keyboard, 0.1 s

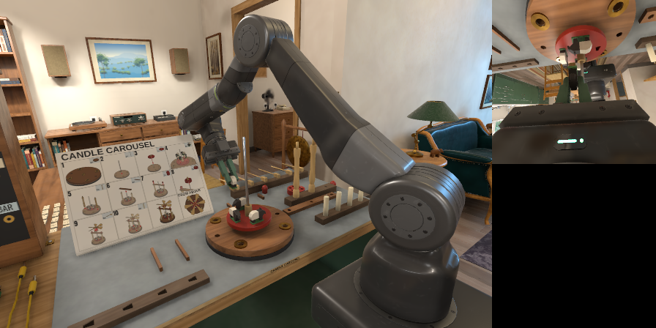R -55 282 739, 36 69 -63, 88 -3 47, 13. Base. Camera 1319, -1 31 95, 100 4 0

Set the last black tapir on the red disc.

> d15 f9 w15 q1 x13
